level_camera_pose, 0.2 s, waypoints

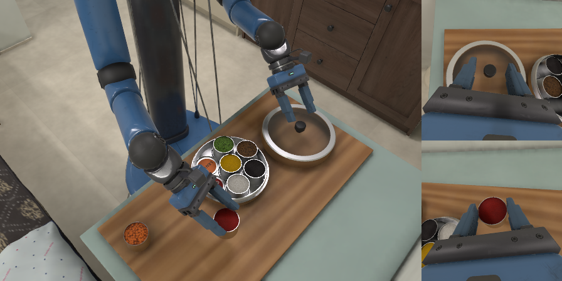R 39 719 335, 72 58 -38, -46 0 -89, 56. L 252 725 645, 39 61 -69, -87 0 -50, 58. Camera 1613, 1 80 60, 100 -1 0
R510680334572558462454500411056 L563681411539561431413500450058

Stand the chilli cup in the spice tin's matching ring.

R508678346576558472465500406045
